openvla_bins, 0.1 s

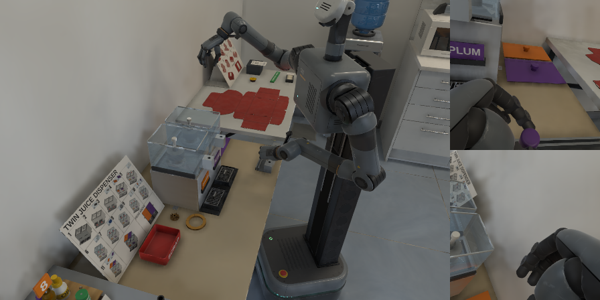R -74 -414 1599, -9 82 57, -93 13 -33, 31, tips 16 23 123, 26 70 125, 6 71 124, -13 40 66. L 216 15 1657, 20 15 97, 98 4 -21, 7, tips 15 -30 123, 25 -62 124, 6 -45 63, -13 -42 57. Base. Camera 1115, 1 -81 -59

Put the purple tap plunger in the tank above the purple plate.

128 128 128 128 128 128 82 128 128 128 128 128 128 128 128 128 128 128 128 122 127 116 128 128 128 0 128 128 128 128 128 128 128 128 128 128 128 128 128 128 128
